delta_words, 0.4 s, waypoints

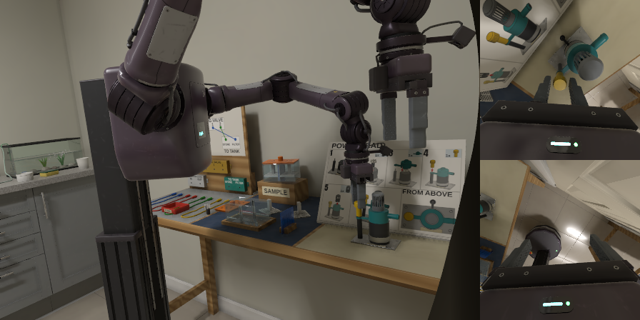R 258 66 529, 0 100 0, -12 0 -99, 110. L 321 297 924, 0 100 0, 1 0 -100, 33. Base. Camera 412, -1 15 99, 100 10 0

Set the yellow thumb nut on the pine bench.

R right 0 tipaway 0 L right 0 cw 22 B500500500
